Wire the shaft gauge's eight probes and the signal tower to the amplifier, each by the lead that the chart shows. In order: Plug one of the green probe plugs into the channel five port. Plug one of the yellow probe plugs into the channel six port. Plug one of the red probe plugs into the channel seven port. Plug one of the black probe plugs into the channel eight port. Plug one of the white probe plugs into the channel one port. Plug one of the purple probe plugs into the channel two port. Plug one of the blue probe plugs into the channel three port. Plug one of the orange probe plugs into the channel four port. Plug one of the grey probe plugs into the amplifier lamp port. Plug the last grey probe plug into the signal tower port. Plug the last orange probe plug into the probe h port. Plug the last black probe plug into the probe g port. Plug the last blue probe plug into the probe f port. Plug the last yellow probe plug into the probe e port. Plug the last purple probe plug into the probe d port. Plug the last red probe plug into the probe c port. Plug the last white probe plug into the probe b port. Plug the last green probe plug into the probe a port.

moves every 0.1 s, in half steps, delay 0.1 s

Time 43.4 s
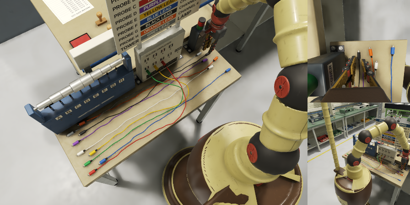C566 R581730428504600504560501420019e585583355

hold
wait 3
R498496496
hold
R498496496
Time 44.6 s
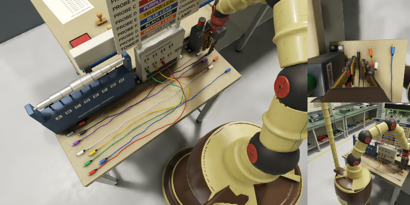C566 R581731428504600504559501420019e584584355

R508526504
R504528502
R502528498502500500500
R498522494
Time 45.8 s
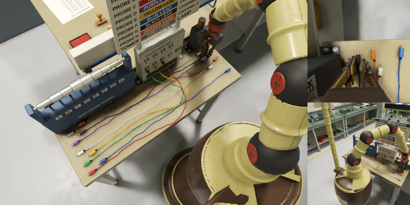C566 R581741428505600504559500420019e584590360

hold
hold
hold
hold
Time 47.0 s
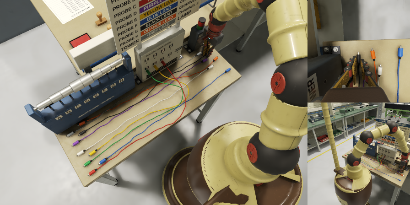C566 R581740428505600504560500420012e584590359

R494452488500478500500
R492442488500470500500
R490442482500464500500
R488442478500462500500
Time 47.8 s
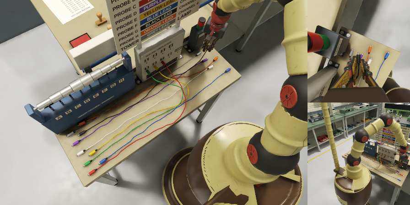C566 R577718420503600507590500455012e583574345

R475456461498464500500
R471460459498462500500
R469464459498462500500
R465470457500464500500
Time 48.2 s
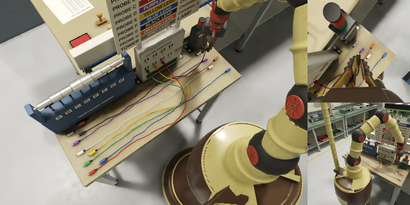C566 R571710412501600507598500482012e582566336

R461476457500464500500
R457482457498464500500
R455488461498464500500
R451494465500462502500
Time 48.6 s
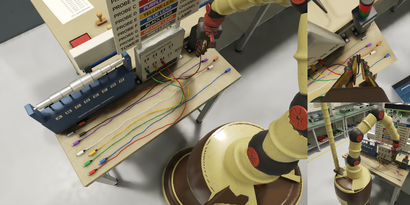C566 R562705403500600507599499510012e579561328

R449500467500462502500
R449506471500464500500
R447510477500464500500
R446514485500464502500
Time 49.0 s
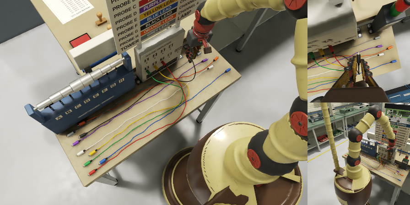C566 R550706397498600507593499538012e575560325

R448520491498466502500
R452528497498472502500
R456532503500480502500
R468534507
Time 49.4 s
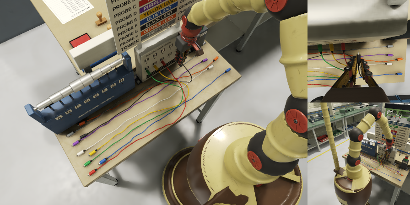C566 R539712396497600505581500558012e569564328

R478530508
R488520508
R496512504
R500504502
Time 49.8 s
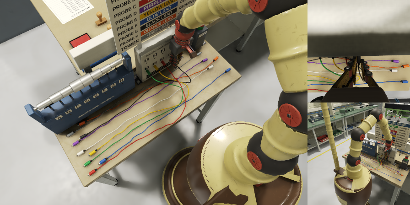C566 R534719398496600505580500560012e565568333

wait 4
R502498500
hold
R502498500
hold
hold
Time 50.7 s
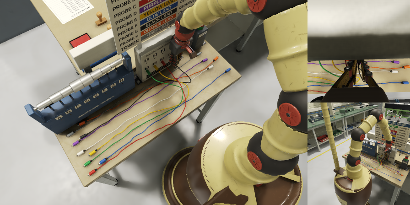C566 R534719398496600506580500560012e565569334

R498496504
R496496508
R494496510
R494496508502498500500
R494496508
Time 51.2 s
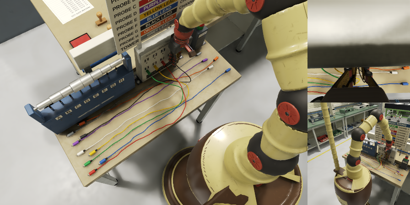C566 R533719400496600505580500560012e564570335

R494496508
R492496512
R492496514
R490496516
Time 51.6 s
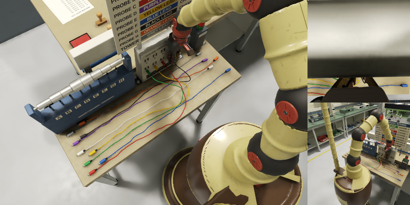C566 R532719402496600506580500560012e563571336

R488496518
Re490502518
hold
R496496506
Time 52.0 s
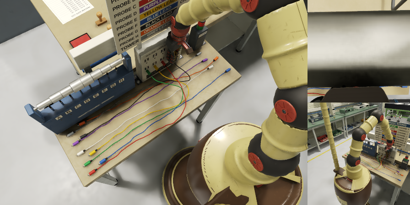C566 R531719403497600505580500561012e562572337

R500496502
R502496498
R504496494
hold
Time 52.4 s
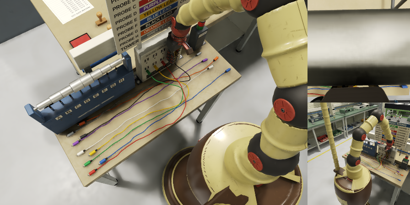C566 R531719403496600506580500561012e563571337

hold
R504494494500500500514
R504494496500500500507
hold
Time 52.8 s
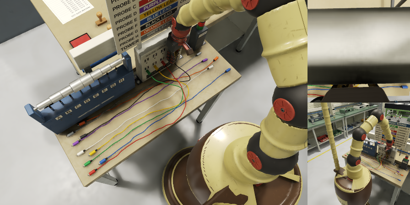C566 R531720403496600506580499561012e563570336

hold
hold
hold
hold
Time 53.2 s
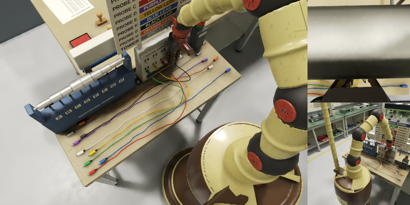C566 R532719402496600506580499561021e563570336

R500498498
R502492496
R504484496
R508474494500502500500
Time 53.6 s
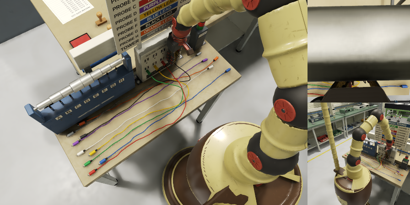C566 R531719402496600506580499561019e563570336

R514466492498504500500
R522464490498510500500
R530466491500522502500
R538470487498530502500
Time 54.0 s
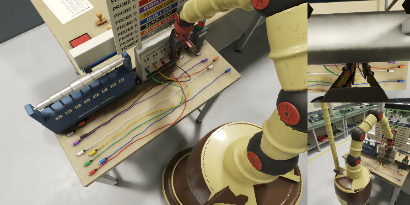C566 R534713401496600506582500557019e566566332

R544476485498534502500
R546484487498536502500
R548490487498536502500
R548492489498536502500
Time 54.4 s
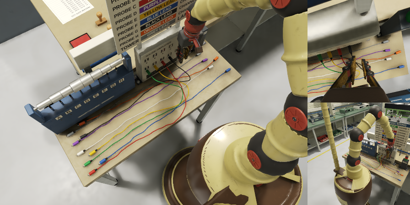C566 R543708398495600506594502535019e572562328

R548492489498536502500
R548494489498536502500
R548498489498536502500
R548502493500536502500
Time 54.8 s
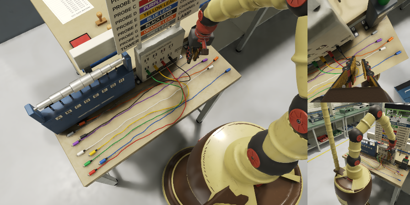C566 R554707396495600506600505508019e577560325

R548506495500536502500
R548510499500536502500
R548512503500536502500
R546514507500536502500
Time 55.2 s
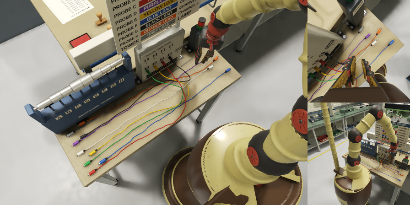C566 R564709396494600507598507481019e582559325

R542516511500534500500
R540520513500534500500
R538524515502536502500
R536526515502536502500
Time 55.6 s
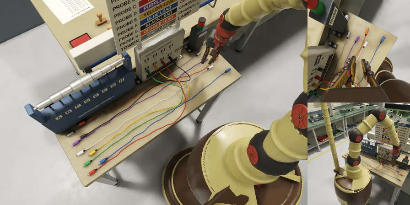C566 R574713398495600508589508455019e585562329

R532528515502536502500
R528532513502536502500
R524536515502536502500
R516536510502534502500
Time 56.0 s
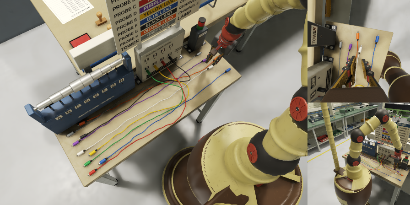C566 R581721402495599510573511433019e588566335

R510532508504534500500
R504524504504526500500
R500514500502514500500
R500508498
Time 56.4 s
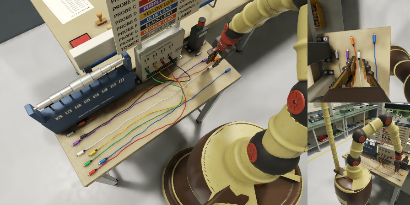C566 R584728405496599513555513417019e589571340

hold
hold
hold
hold
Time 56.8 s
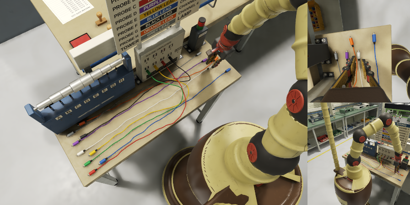C566 R584730405497599513553513416019e589572341

hold
hold
hold
R498496496
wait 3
R500508498500502500500
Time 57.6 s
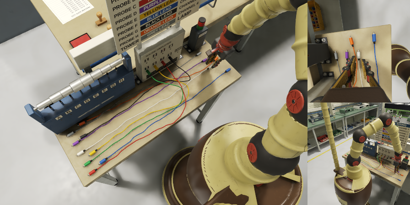C566 R583730405497599513553513416019e588572341

R500522500
R500534502500502502500
R498536502
R500530502
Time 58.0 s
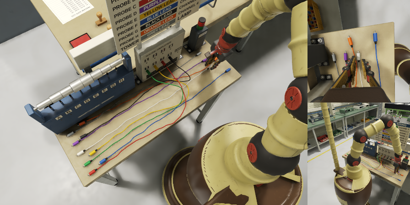C566 R583736405496599512552513415019e588575345

R500522500
R500514498
R498508498
hold
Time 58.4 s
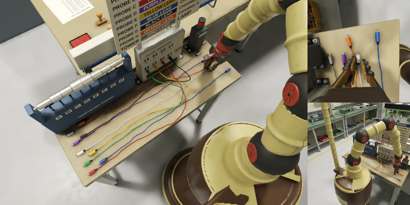C566 R583741406496599513552513415019e588579348

hold
R500498498500500500481
hold
hold
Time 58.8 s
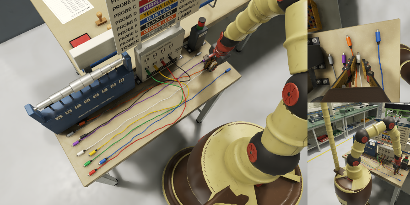C566 R583741406496599513552513415019e588580349

hold
hold
hold
hold
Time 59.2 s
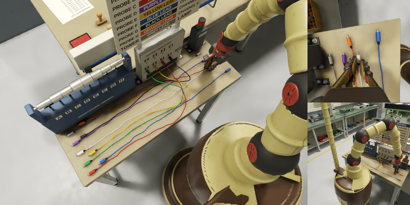C566 R583741406496599513552513415013e588580349

hold
hold
hold
hold
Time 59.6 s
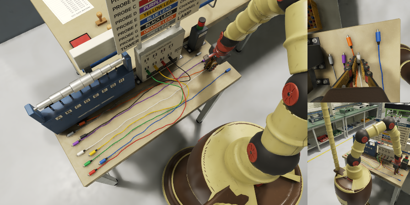C566 R583741406496599513552513415012e588580349

hold
R500484494
R500468492500496498500
R496448492500484498500
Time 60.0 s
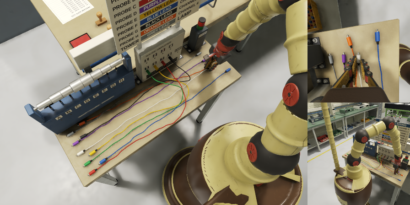C566 R583739406496599513552513415012e588579348

R492436488498474500500
R486428486498468500500
R480424486496464498500
R474424485496462498500
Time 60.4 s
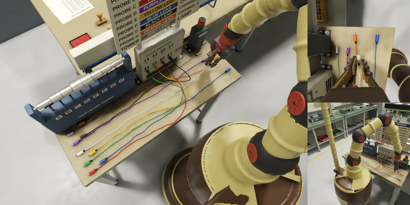C566 R581726403495599511568512428012e588571340

R468426483496462498500
R462430479498462498500
R458432479498462498500
R455436477498462498500
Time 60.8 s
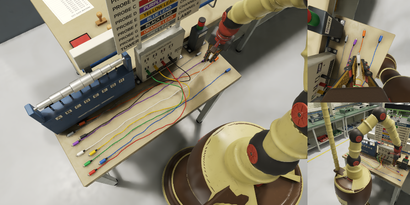C566 R574711400494600508586509450012e586562329

R451440475498462498500
R445448471498462498500
R441454471498462498500
R437462469498462498500
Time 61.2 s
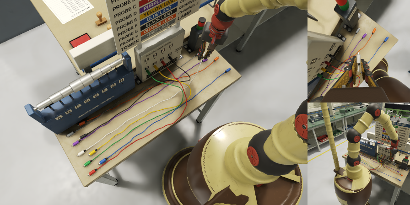C566 R563699394495600506597507476012e583556319

R433470466498462498500
R431478464498462498500
R431482466500462500500
R429488468500464500500
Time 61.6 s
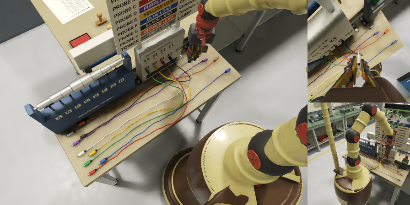C566 R548693387496600504600504505012e578553313

R429494468500464498500
R429500470500462498500
R427504470500462500500
R427508474500462500500
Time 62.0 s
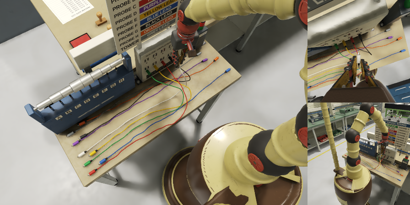C566 R532693381497600503594501533012e572553311

R428510478500464500500
R428516484500468500500
R430522490500474500500
R442526499500484502500
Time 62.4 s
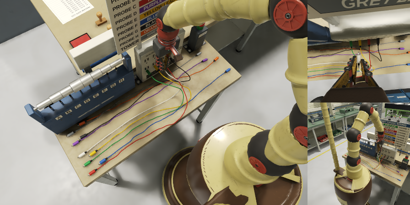C566 R515696376498600503583500556012e564555312

R458526505500494502500
R476522509
R488514510
R498506504
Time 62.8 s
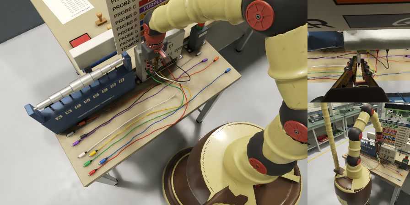C566 R506702378498600502580500560012e557560317

hold
hold
hold
hold
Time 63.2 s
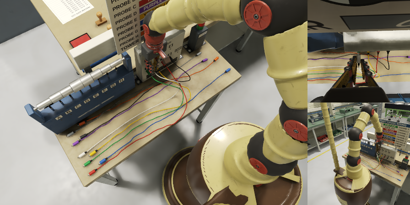C566 R506703378498600503580500560012e556561318

hold
R504496502
R506496502
hold
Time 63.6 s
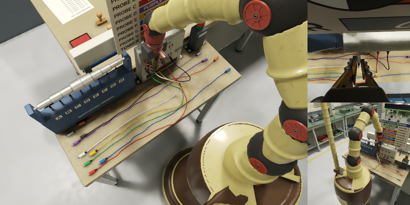C566 R506703378498600503580500560012e556561318

hold
R502498500
hold
hold
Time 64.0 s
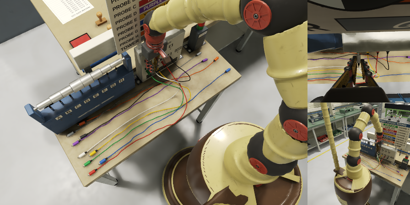C566 R506703379498600503580500560012e556561318

R500496502
R496498506
R494498508502498500500
R494498508
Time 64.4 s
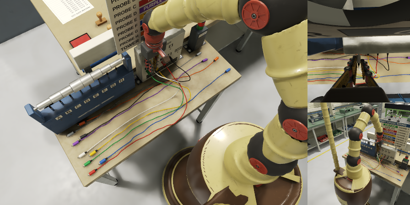C566 R505703380498600503580500560012e556561319

R496496508
R496496508
R494496512
R492496516500500502500
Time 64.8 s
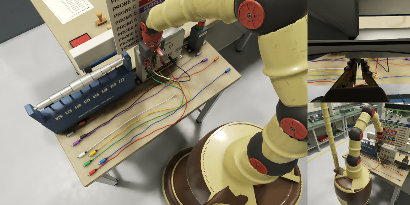C566 R504703381498600503580500560012e554562319

R490496516
R490498518
R492498516
hold
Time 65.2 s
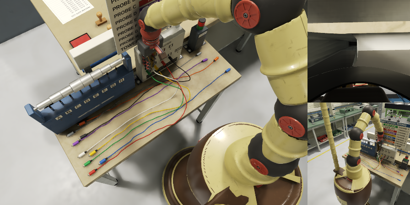C566 R503703383498600502580500560012e553563321

R496498508
R500498504
R502498500
R504498496
